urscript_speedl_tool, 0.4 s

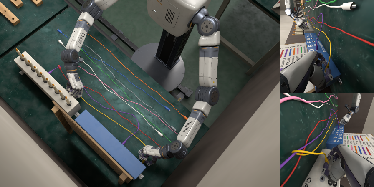R -252 1442 514, -45 68 -58, 79 -1 -61, 2, tips 21 35 106, 19 57 107, 7 46 62, -10 43 56, -22 42 51. L 140 1445 166, -44 66 -60, 73 -13 -67, 0, tips 21 -36 106, 19 -59 107, 6 -45 63, -10 -43 56, -22 -42 51. Base. Camera 1490, 8 93 35, 100 -9 0

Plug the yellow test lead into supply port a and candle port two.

speedl(in_tool([0.000, 0.000, 0.000, 0.00, 0.00, 0.00]), a=5) # right
rq_move(253) # right
set_thumb([0.000, 0.000, 0.000]) # right
set_index([0.000, 0.000, 0.000]) # right
set_middle([0.000, 0.000, 0.000]) # right
set_ring([0.000, 0.000, 0.000]) # right
set_little([0.000, 0.000, 0.000]) # right
speedl(in_tool([-0.015, -0.001, 0.016, 0.00, 0.00, 0.00]), a=5) # left
rq_move(254) # left
set_thumb([0.000, 0.000, 0.000]) # left
set_index([0.000, 0.000, 0.000]) # left
set_middle([0.000, 0.000, 0.000]) # left
set_ring([0.000, 0.000, 0.000]) # left
set_little([0.000, 0.000, 0.000]) # left
set_base([0.000, 0.000, 0.000])
